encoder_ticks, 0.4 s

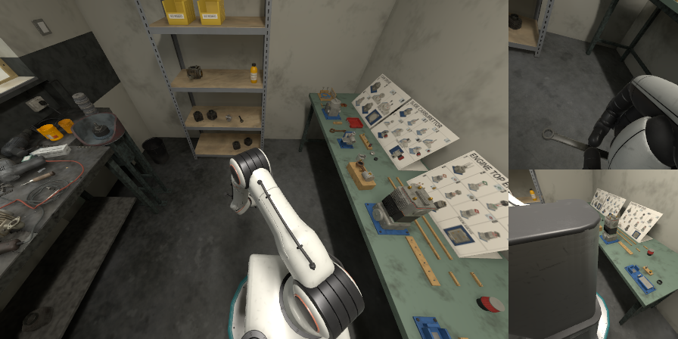R joints -34 67 102 -119 41 166, 589 221 613, 10 9 -99, 82 -57 3, 0, tips 24 52 155, 26 77 157, 9 63 91, -15 60 81, -31 58 74. Torso joints 569. Base. Head 3 49. Camera 19 162 1632, 65 3 -76, 5 -100 0
1663,2813,3208,694,2511,3933,0,24,52,155,26,77,157,9,63,91,-15,60,81,-31,58,74,569,0,0,2048,2083,2611

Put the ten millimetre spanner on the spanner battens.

1656,2622,3334,894,2499,3878,0,26,57,152,27,73,155,9,63,91,-15,61,81,-30,58,74,569,0,0,2048,2085,2611
